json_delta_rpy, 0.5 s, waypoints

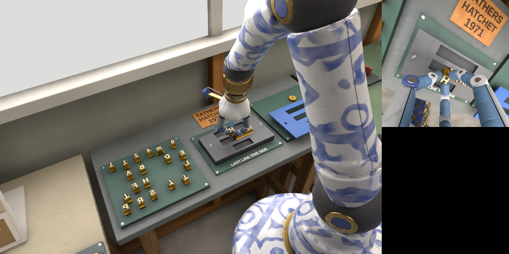R 400 -179 63, 11 -11 -99, -41 -91 6, 16, tips 0 -15 146, 14 8 146, -14 7 146. Base. Camera 89 346 665, 49 -53 -69, -78 -63 -6

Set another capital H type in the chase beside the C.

{"arm": {"position": {"x": -2.4, "y": -4.2, "z": -11.7}, "rotation": {"roll": -0.2, "pitch": 1.2, "yaw": 1.5}, "grip": 0.01, "thumb": {"thumb_x": 0.0, "thumb_y": 7.0, "thumb_z": -3.1}, "index": {"index_x": -11.8, "index_y": -4.4, "index_z": -6.0}, "middle": {"middle_x": 12.2, "middle_y": -6.0, "middle_z": -5.8}}, "base": {"forward": -0.1, "left": 0.2, "turn_left": 0.0}}
